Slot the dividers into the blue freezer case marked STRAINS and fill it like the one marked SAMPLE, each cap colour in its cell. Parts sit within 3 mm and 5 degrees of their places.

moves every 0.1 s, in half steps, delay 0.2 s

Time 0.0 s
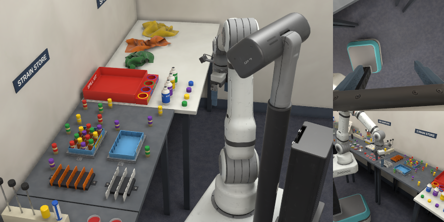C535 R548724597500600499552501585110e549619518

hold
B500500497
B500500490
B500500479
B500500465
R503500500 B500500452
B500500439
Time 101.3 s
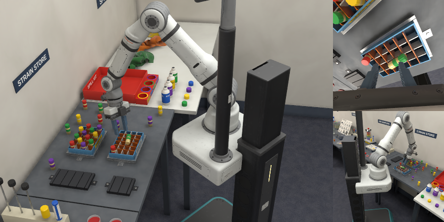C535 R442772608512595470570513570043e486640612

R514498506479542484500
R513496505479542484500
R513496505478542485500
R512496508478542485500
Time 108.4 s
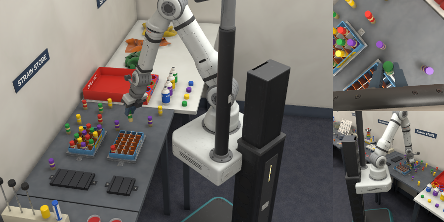C535 R448768638467592521574512566021e502629614

R500532527527506508500
R499532525525504509500
R499532523524502511500
R499530520521502511500
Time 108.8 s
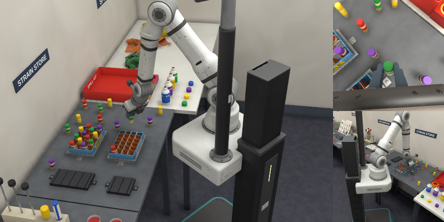C535 R448774643464586536577505564021e493635614

R498526513518500511500
R498524507515500510500
R498520504512498510500
R500514503510498507500
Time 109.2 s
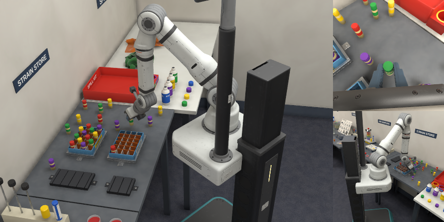C535 R448781648458576550577500564021e483644616

R499508501
R500504500503500503500
hold
R501500499500500500500
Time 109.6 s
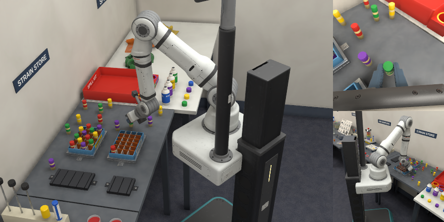C535 R448784648454571554576500565021e477650616

hold
R500500500
hold
R501504501
R501508501499500499500
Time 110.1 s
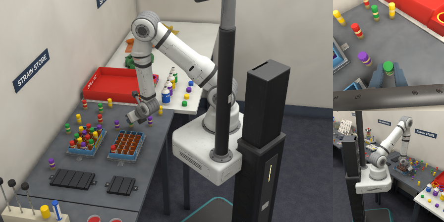C535 R448784648454570554576500565021e476650616

R501508501
R500506500
R500506500
R500506500
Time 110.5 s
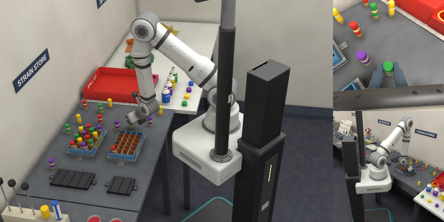C535 R448785648455571554576500564021e476651616

R500506500
R500500500
hold
hold
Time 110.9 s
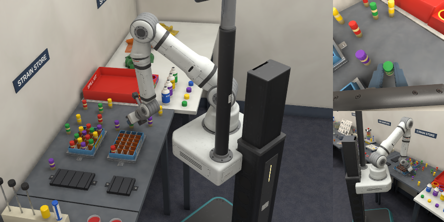C535 R448786648454570554576500564021e475652617

hold
hold
hold
R500500500500500500516
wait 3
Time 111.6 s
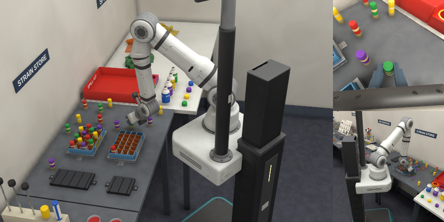C535 R448786648455571554576500564022e475652617

hold
hold
R500496500
R500490500501500501500
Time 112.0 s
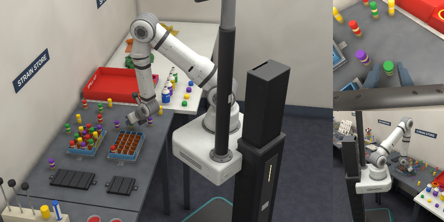C535 R448786648455571554576500564037e475652617

R500482500
R500474500501500504500
R500470500500498503500
R500470500494496500500
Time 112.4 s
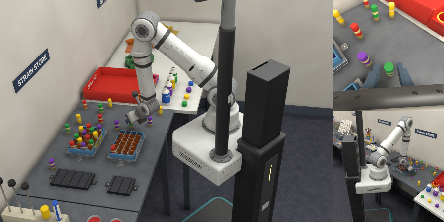C535 R448784649454570554576500565037e476650616

R500474500490494495500
R501486501485492490500
R501496501482488484500
R499500501480482478500
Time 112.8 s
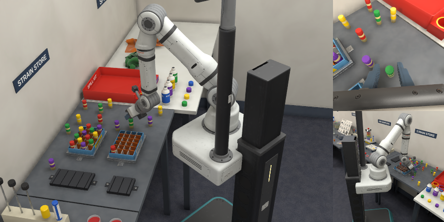C535 R448778648453573549574502567037e482644617

R500502500477478475500
R500502500477474472500
R501502501479472468500
R500502500480468467500
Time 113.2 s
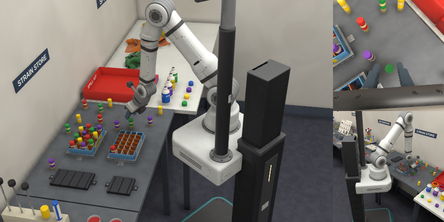C535 R448778648460586531565502576037e491638621

R501504499481466465500
R503504500484464465500
R503504500488466467500
R501504499491470470500
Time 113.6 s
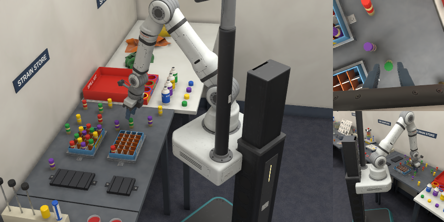C535 R448779648477597510546501589037e494637625

R499502499492474474500
R500502500495482480500
R501502499498488489500
R501500499
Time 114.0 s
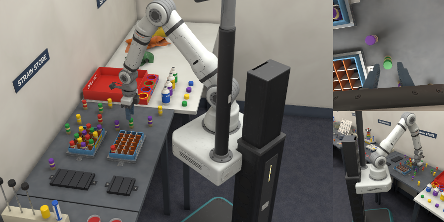C535 R448779648496600501526500597037e491640627

hold
hold
R500506500
R499514499499502499500
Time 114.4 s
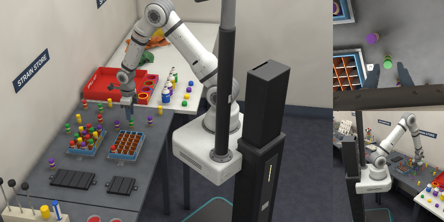C535 R448779648500600500522500597037e490641627

R500524497
R499530499
R500526497
R501518499
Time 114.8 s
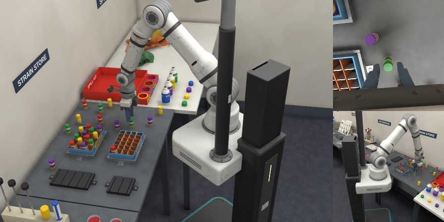C535 R448783648500600500523500597037e488643628

R500508500
hold
hold
hold
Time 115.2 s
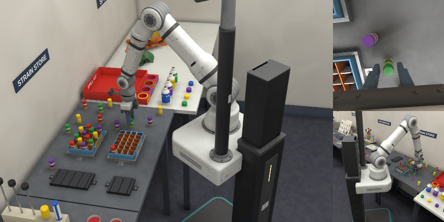C535 R448786648500600500523500597037e485646629

R501500499500500500479
hold
hold
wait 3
R500498500
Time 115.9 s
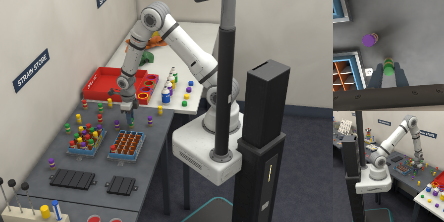C535 R448786648500600500523500597022e485646629

R500494500500500500492
R499488499
R499480496
R494464481
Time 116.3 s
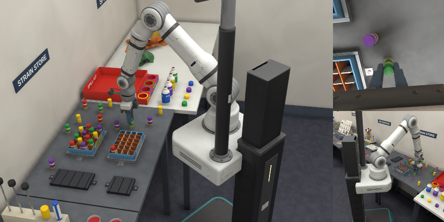C535 R448786648500600500523500597021e486645629

R489442461
R483428434
R475422411
R470438394
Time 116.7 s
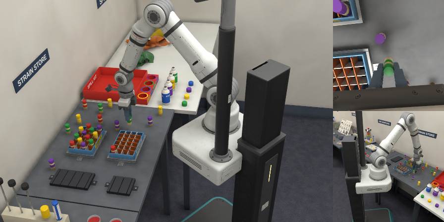C535 R446777642500600500523500597021e489640624

R467464386
R467498391
R471528404
R479540427
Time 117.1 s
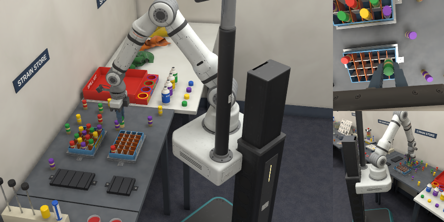C535 R440766620500600501523499597021e494633610

R486532453
R494518476
hold
R499502499
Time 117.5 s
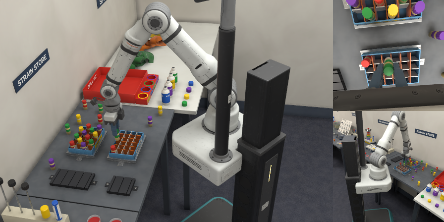C535 R436772607501600500523500597021e487637602

hold
hold
R501504499
R501508499500498503500
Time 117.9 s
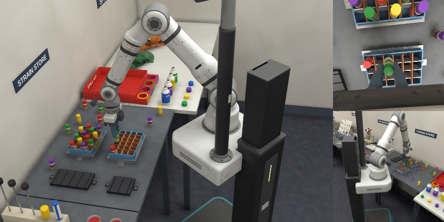C535 R435773606500600500523500597021e486638602

R501516499
R500522500
R500528500
R499530501
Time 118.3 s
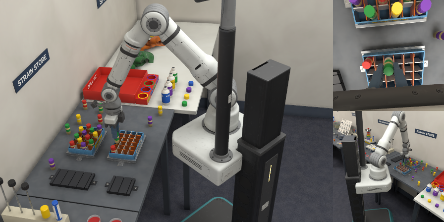C535 R436775606499600500522500597021e486638602

R500526500
R500524500
R500518500
R500510500
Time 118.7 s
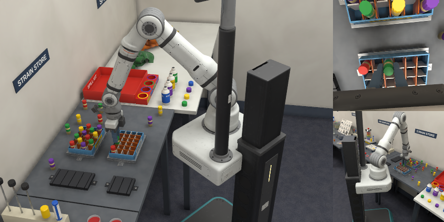C535 R435781606499600500522500597021e482642602

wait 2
R500500500
hold
R500500500500500500516
hold
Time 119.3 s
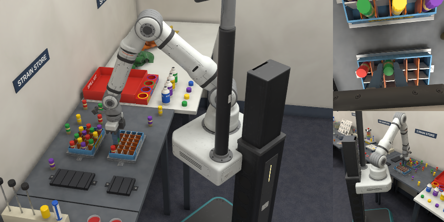C535 R435783606499600500522500597021e480644602

hold
hold
R500498500
R500488500
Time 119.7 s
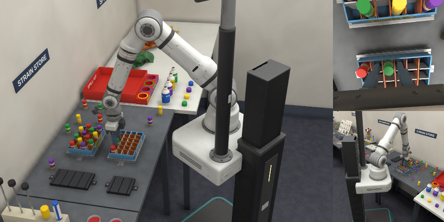C535 R435783606499600500522500597037e480644602

R500476500
R501462501
R505456506
R515468519
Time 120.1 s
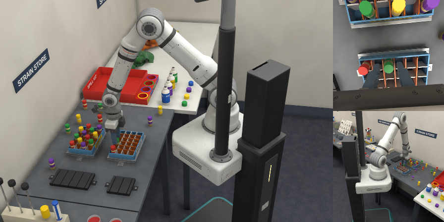C535 R435781606499600500522500597037e481642602

R527484538
R543496561
R557498581
R569498594500502497500
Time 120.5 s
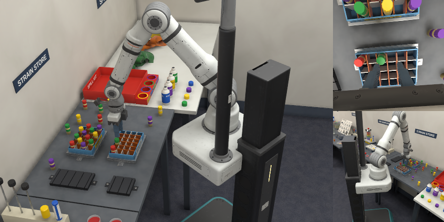C535 R439775612499600500522500597037e487638604

R573498602
R574500603
R575500605
R575500605
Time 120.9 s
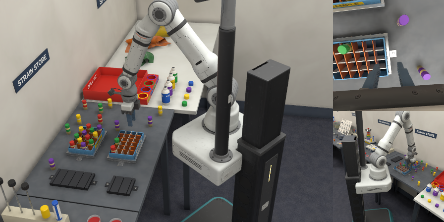C535 R454774631500600499523501597037e494634615

R575500605
R575500605
R573502602
R566510592
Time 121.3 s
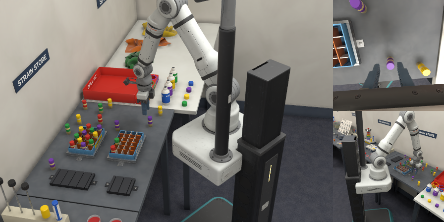C535 R469774653500600499523501597037e502633628

R555520577
R539524557
R524522535
R512512516
